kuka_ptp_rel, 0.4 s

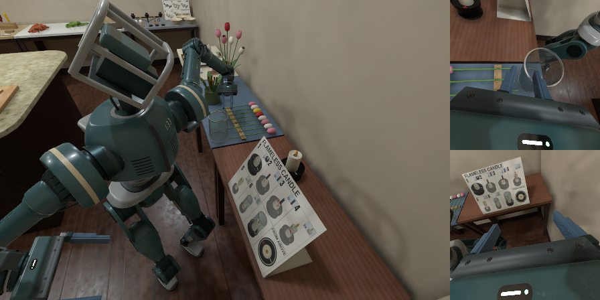R joints -38 54 76 139 -57 75 -26, 288 -298 336, 56 68 -48, 78 -63 2, 110. L joints 53 136 -118 77 -9 92 -147, -18 574 183, 47 -61 -64, -78 -62 1, 34. Torso joints 397. Base. Camera 591 -271 817, -44 59 -68, 80 60 1

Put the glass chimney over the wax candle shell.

L: PTP_REL {A1 0.55, A2 0.38, A3 -1.57, A4 9.71, A5 0.22, A6 -9.22, A7 -0.52}
